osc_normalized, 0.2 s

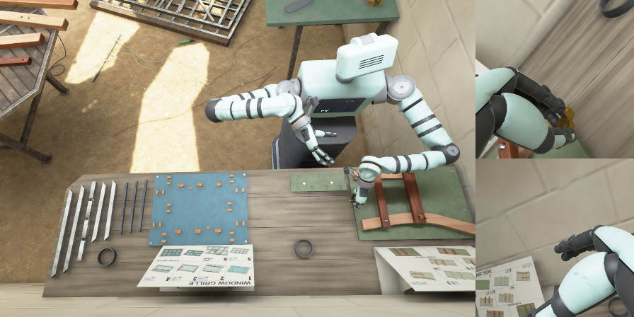R 375 -117 1336, 23 91 -34, 97 -25 -1, 81, tips 13 -10 103, 18 89 104, 3 90 105. L 470 67 960, -1 -1 -100, -100 5 1, 9, tips 13 -26 105, 20 -47 106, 5 -47 105. Base. Camera 707 -390 2136, -36 -4 -93, 1 100 -5

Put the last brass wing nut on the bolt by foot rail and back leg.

[0.000, 0.000, 0.000, 0.000, 0.000, 0.000, -1.00, 0.000, 0.000, 0.000, 0.000, 0.000, 0.000, 0.000, 0.000, 0.000, 0.175, 0.286, 0.016, 0.003, -0.008, 0.446, 1.00, 0.000, 0.000, 0.000, 0.000, 0.000, 0.000, 0.000, 0.000, 0.000, 0.000, 0.000, 0.000]
